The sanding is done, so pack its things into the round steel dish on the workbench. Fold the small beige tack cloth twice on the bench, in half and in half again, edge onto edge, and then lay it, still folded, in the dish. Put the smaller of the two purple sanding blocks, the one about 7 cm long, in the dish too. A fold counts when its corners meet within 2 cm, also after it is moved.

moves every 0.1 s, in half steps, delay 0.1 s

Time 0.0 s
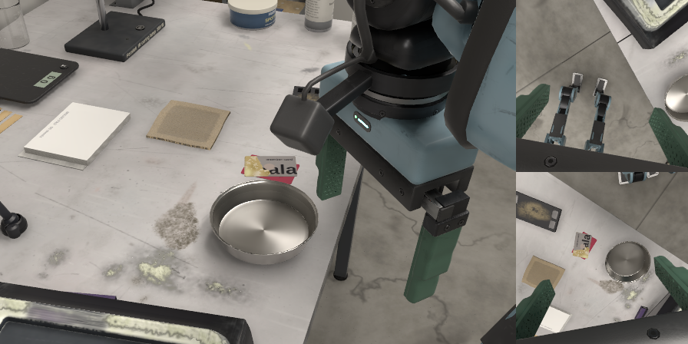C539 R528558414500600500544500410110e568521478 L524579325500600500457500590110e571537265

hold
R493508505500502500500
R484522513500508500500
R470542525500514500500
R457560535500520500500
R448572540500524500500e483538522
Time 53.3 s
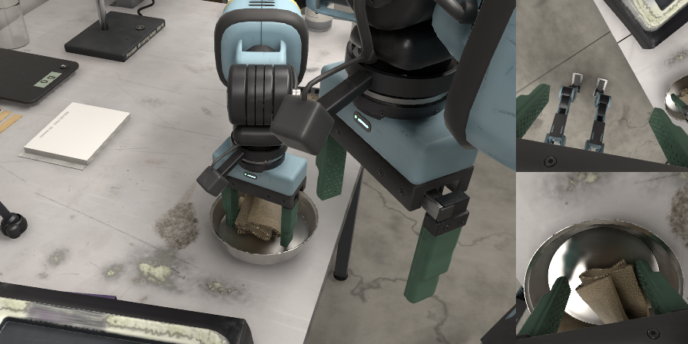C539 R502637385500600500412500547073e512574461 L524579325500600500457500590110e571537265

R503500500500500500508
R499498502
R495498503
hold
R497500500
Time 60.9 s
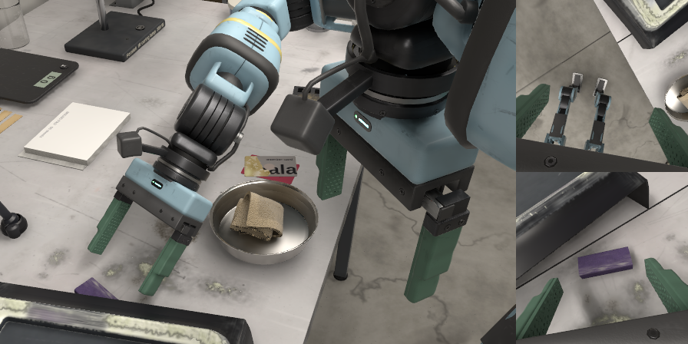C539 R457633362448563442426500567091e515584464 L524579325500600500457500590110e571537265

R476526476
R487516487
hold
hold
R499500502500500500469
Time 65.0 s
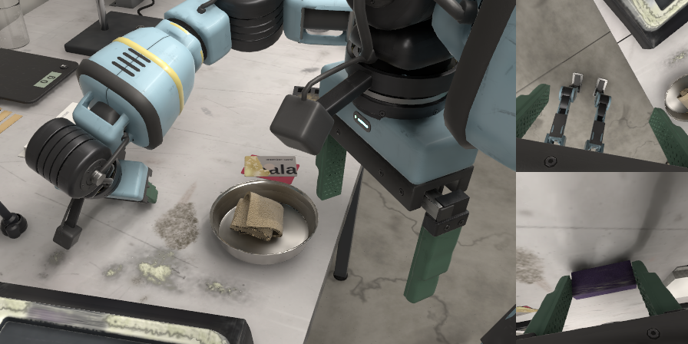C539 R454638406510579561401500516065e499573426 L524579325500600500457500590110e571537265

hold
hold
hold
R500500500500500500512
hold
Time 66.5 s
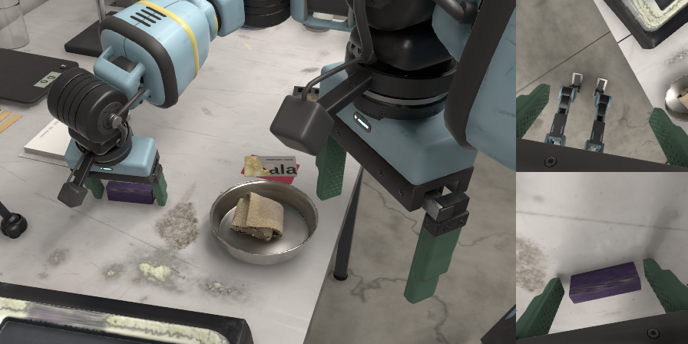C539 R454640406505596529401500516088e503572444 L524579325500600500457500590110e571537265

R500504500465500506500
R501504498465500506500
R501502498463500504500
R500500500463500504500
R500502500465500506500
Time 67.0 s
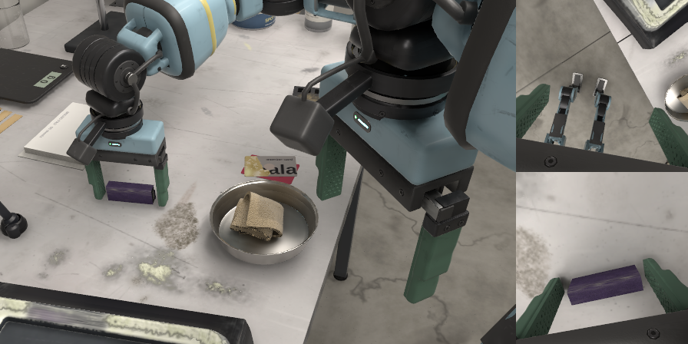C539 R454640406499600495401500516088e511574459 L524579325500600500457500590110e571537265

R501500498465500506500
R501498498463500504500
R500498500463500504500
R502500501465500506500
R502498501465500506500
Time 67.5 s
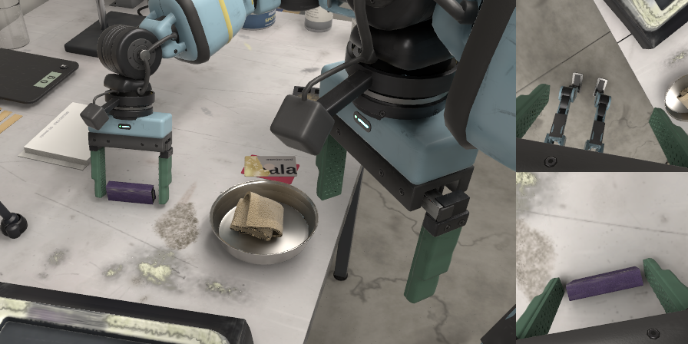C539 R454640406494592462401500516088e519577470 L524579325500600500457500590110e571537265

R500496500463500504500
R502496501462500506500
R502496501464500507500
R502496501465500506500
R500496503466500504500
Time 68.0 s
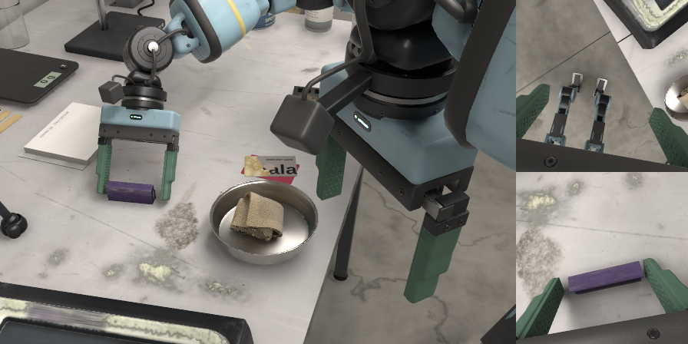C539 R455639406490576436401500516088e526580477 L524579325500600500457500590110e571537265

R500496503466500504500
R499494502475500503500
R500498500488500503500
hold
hold
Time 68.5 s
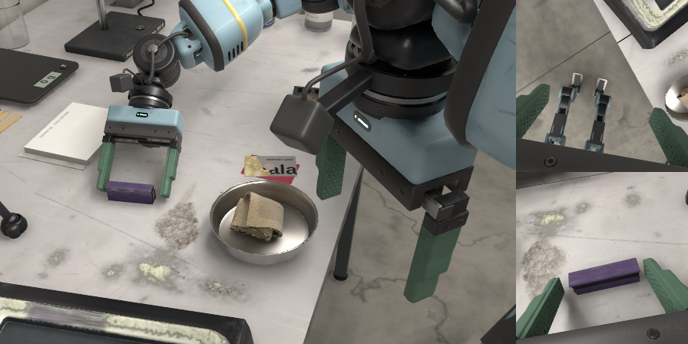C539 R454638407487557419401500516088e529582479 L524579325500600500457500590110e571537265

hold
R499500502501500498472
R495500503
hold
hold
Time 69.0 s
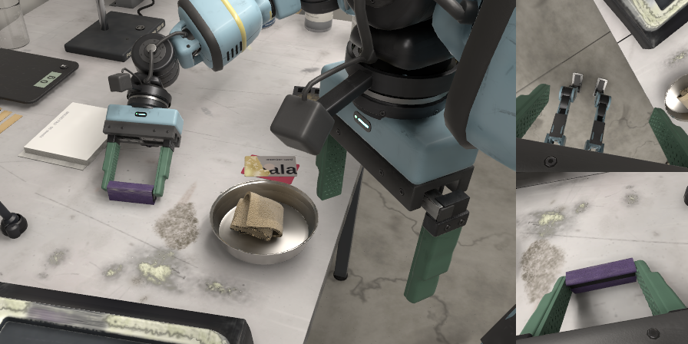C539 R454638408487558419401500516068e529582479 L524579325500600500457500590110e571537265

hold
R500496500
R500484500506500499500
R500468500514502498494
R504452498522502495500
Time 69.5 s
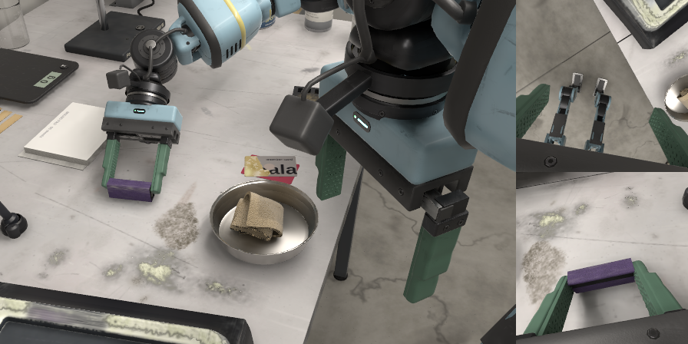C539 R454636408487560421401500516065e529581479 L524579325500600500457500590110e571537265

R508446496527504488500
R514458496527512485500
R519474492522518482500
R523484490519522479500
R526492487517524478500
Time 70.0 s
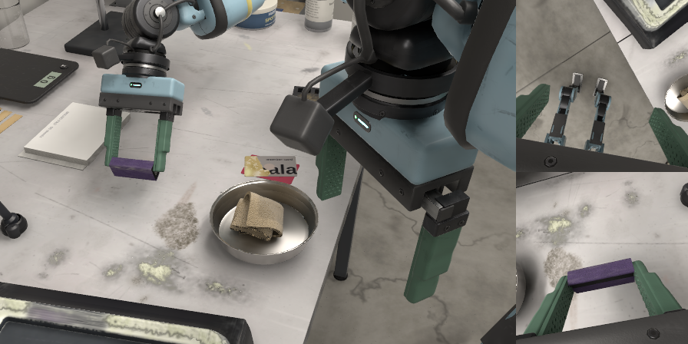C539 R458625406489578438404509527065e529577480 L524579325500600500457500590110e571537265

R528498487516526477500
R530500488513526477500e492488497
R530500488513524477500
R528498487513524477500
R531500486513524477500
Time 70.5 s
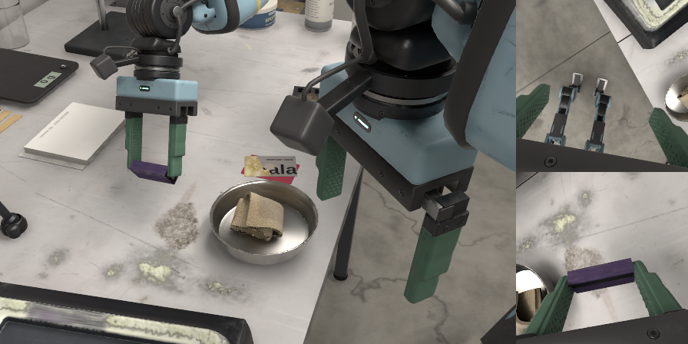C539 R465625403493587450415521548065e528575479 L524579325500600500457500590110e571537265

R531500486515524478500
R530500488516526477500
R531500486514526476500
R531500486513524477500
R531498486515524478500
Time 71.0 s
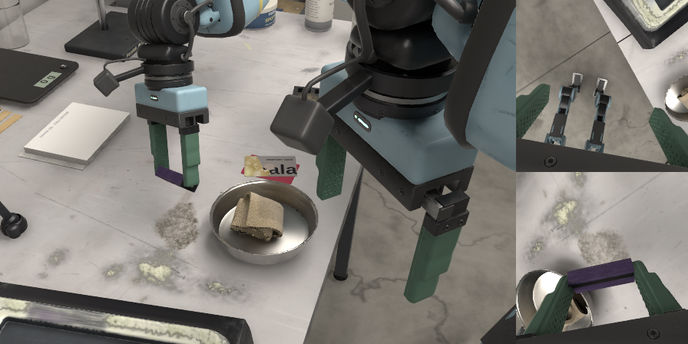C539 R474625399504593464438531572065e524574475 L524579325500600500457500590110e571537265

R531498486515524478500
R531498486513524477500
R531498486513526477500
R531498486515526478500
R531498486515524478500
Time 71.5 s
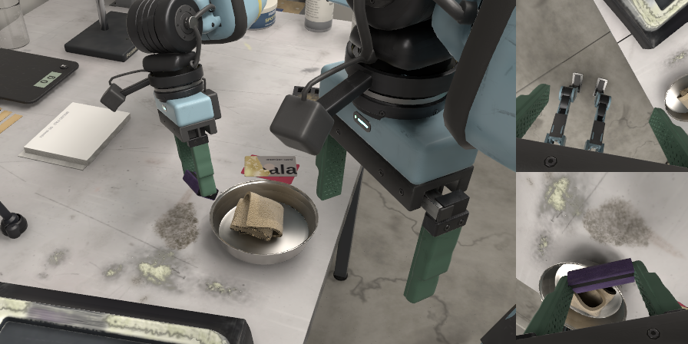C539 R482624395516595473461531587065e520573471 L524579325500600500457500590110e571537265

R531498486513524477500
R532498485514524476500
R532498485514526476500
R532498485515526478500
R531496486515524478500e490492487
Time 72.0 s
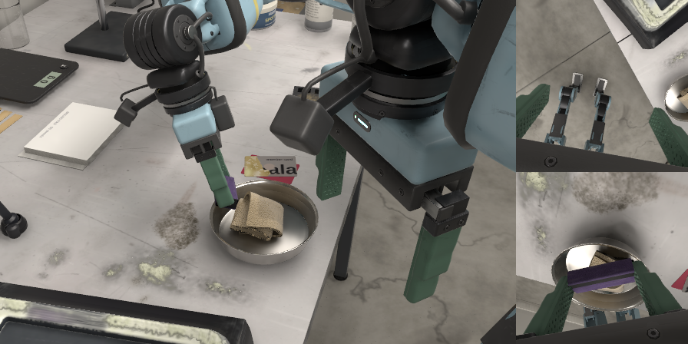C539 R491624391533593481492523597065e516572466 L524579325500600500457500590110e571537265

R532496485513524477500e491490488
R531496484513526477500
R531496484513524477500
R532496485513524477500
R530496485513522480500
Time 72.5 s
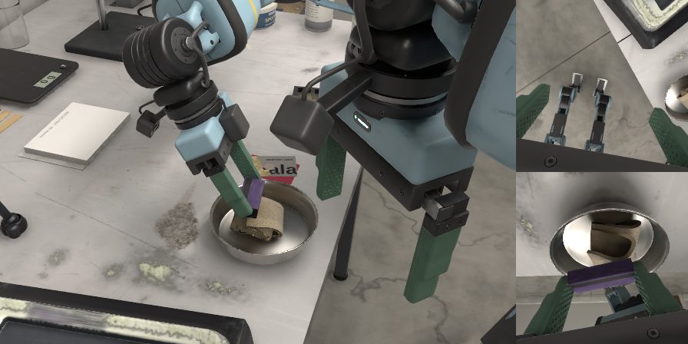C539 R500623386548586483519509598065e513571462 L524579325500600500457500590110e571537265

R526498487511520483500
R513498493506512489500
R504498498
hold
hold
R499514502
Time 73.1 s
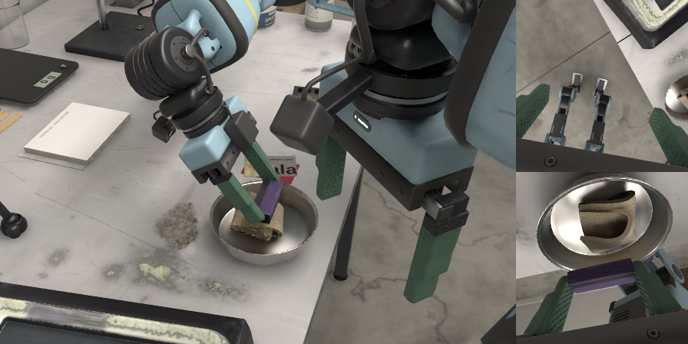C539 R505622384555582483530500595065e512572461 L524579325500600500457500590110e571537265

R496528502
R495530503500502500500
R496524505500504500500
R495518506500506500500
R494514508500508500500
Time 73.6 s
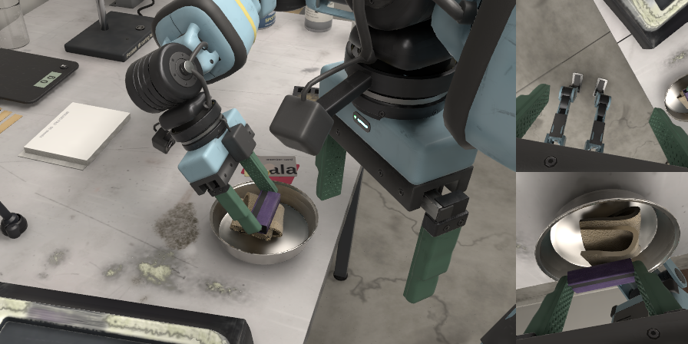C539 R504628385555582482532500595065e512574461 L524579325500600500457500590110e571537265

R491512508500510500500
R491510508500510500500
R493504505
hold
R500500500
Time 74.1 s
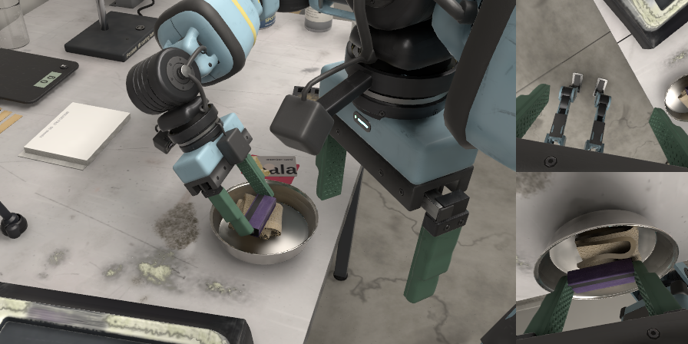C539 R502631387553582478539500592065e514575463 L524579325500600500457500590110e571537265

hold
hold
R499500502500508500500
R498500503500514500500
R498502503500518500500
R498502503500520500500
